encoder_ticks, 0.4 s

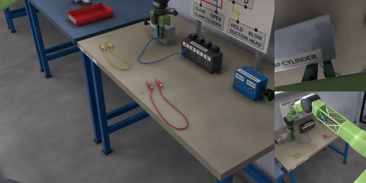R joints -3 68 65 0 47 3, 1086 48 31, 0 0 -100, 0 -100 0, 14. Torso joints 795. Base. Camera 179 -1289 853, 40 71 -58, 85 -52 -5
2017,2822,2783,2047,2588,2078,14,795,0,0,2048

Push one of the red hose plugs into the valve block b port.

2017,2819,2786,2047,2588,2078,26,795,0,0,2048
